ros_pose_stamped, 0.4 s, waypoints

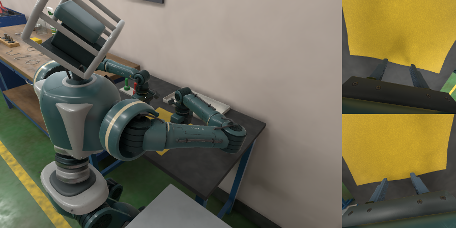R 396 -145 38, 0 -1 -100, 100 0 0, 60. L 393 111 36, -1 0 -100, -100 1 1, 60. Base. Camera -273 -616 710, 64 51 -57, 65 -76 4
right_pose: {position: {x: 0.3960, y: -0.1452, z: 0.0382}, orientation: {x: 0.706, y: 0.708, z: -0.005, w: 0.002}}
right_gripper: {position: 0.0603}
left_pose: {position: {x: 0.3932, y: 0.1105, z: 0.0364}, orientation: {x: 0.705, y: -0.709, z: -0.004, w: 0.002}}
left_gripper: {position: 0.0602}
base: {forward: 0.0000, left: 0.0000, turn_left: 0.000}

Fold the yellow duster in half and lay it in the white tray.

right_pose: {position: {x: 0.3928, y: -0.1461, z: 0.0125}, orientation: {x: 0.712, y: 0.702, z: -0.005, w: 0.002}}
left_pose: {position: {x: 0.3952, y: 0.1076, z: 0.0120}, orientation: {x: 0.699, y: -0.715, z: -0.004, w: 0.001}}
base: {forward: -0.0001, left: 0.0000, turn_left: -0.001}
